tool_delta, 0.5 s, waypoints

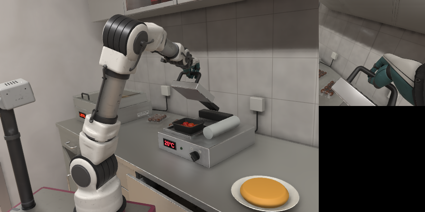R 130 200 1297, 8 84 54, 49 -50 71, 0, tips 16 44 122, 22 56 126, 5 43 122, -13 47 122. Camera 551, -2 25 97, 100 9 0

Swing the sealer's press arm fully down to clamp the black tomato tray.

R512399538505501499500t503528484i497477489m500497498r500500500
